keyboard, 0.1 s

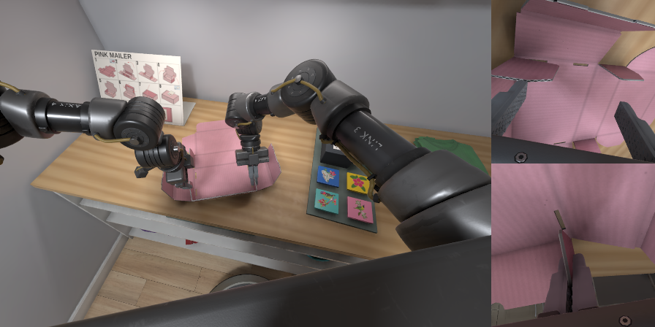R 31 597 369, 10 81 -58, 99 0 16, 2. L -193 523 364, 2 92 38, -16 -37 91, 95. Head -10 53. Camera 648, 0 80 60, 100 0 0

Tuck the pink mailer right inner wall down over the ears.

R> x2 L> f5
